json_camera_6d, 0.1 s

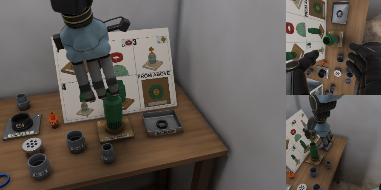R -114 -46 628, 9 61 78, 25 75 -61, 85, tips 0 -55 176, 30 53 178, 0 54 178, -30 52 178. Camera 548, 0 -84 -55
{"arm": {"position": [-0.114, -0.046, 0.628], "rotation": [0.964, -0.252, 0.086, 0.250, 0.748, -0.615], "gripper": 0.085, "thumb": [0.000, -0.055, 0.176], "index": [0.030, 0.053, 0.178], "middle": [0.000, 0.054, 0.178], "ring": [-0.030, 0.052, 0.178]}}

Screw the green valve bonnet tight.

{"arm": {"position": [-0.117, -0.044, 0.624], "rotation": [0.952, -0.287, 0.102, 0.290, 0.752, -0.592], "gripper": 0.085, "thumb": [0.000, -0.055, 0.176], "index": [0.030, 0.053, 0.178], "middle": [0.000, 0.052, 0.178], "ring": [-0.030, 0.052, 0.179]}}
